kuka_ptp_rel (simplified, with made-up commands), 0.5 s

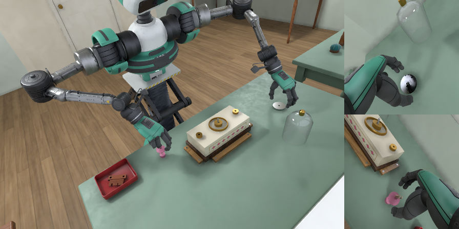R joints 108 85 -112 131 65 -47 29, 438 -240 76, 0 -1 -100, 91 43 -1, 56, tips 15 11 125, 24 82 125, 6 82 125, -10 41 66, -22 39 60. L joints 113 67 -124 102 59 -40 53, 570 325 39, 1 0 -100, -100 -1 -1, 68, tips 15 -5 124, 24 -88 125, 6 -88 125, -10 -40 66, -21 -39 59. Torso joints 219. Base. Camera 966 -426 674, -68 35 -64, 56 81 -16

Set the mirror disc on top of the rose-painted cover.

R: PTP_REL {A1 -7.07, A2 -3.23, A3 -2.85, A4 -3.49, A5 -10.07, A6 6.86, A7 5.84}
R: GRIP(55.8)
L: PTP_REL {A1 -2.87, A2 -0.96, A3 -0.02, A4 -1.22, A5 -2.86, A6 2.02, A7 2.48}
L: GRIP(67.9)
